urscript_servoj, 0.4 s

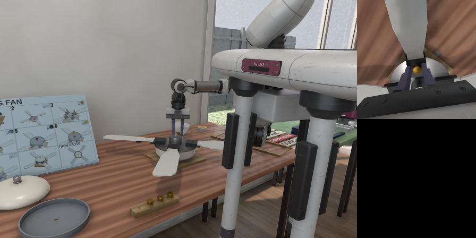R joints 43 108 -79 122 -70 90 -73, 603 143 105, 1 -2 -100, -43 -90 1, 28. Torso joints 504. Base. Camera -510 637 490, 88 -39 -25, -40 -92 4
servoj([0.7421, 1.8773, -1.3815, 2.1355, -1.2213, 1.5749, -1.2765])
rq_move(191)
set_torso([0.504])
set_base([0.000, 0.000, 0.0000])

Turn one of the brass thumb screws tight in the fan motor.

servoj([0.7403, 1.8338, -1.3586, 2.1389, -1.2454, 1.6044, -1.5400])
set_base([0.000, 0.000, -0.0002])
